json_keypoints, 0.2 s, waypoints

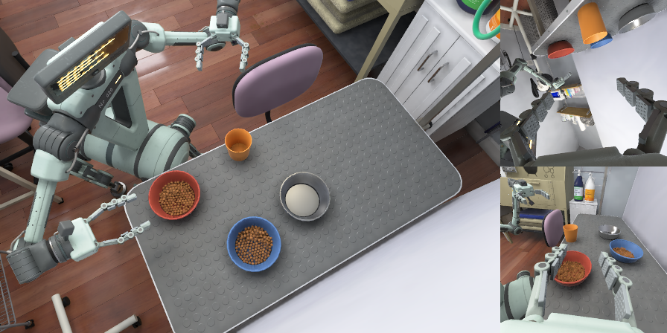R 412 -319 1011, 56 79 -26, 78 -61 -16, 65. L 440 145 1035, 27 -94 -22, 96 25 11, 116. Camera 734 -392 1779, -13 35 -93, 93 37 1
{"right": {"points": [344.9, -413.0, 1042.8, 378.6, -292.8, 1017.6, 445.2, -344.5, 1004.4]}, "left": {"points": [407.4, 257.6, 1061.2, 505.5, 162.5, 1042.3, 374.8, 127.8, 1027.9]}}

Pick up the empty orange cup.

{"right": {"points": [373.0, -391.6, 1018.8, 419.1, -283.2, 982.5, 461.8, -319.0, 973.5]}, "left": {"points": [433.9, 230.3, 1039.6, 534.8, 140.7, 1011.2, 405.2, 101.0, 1001.0]}}
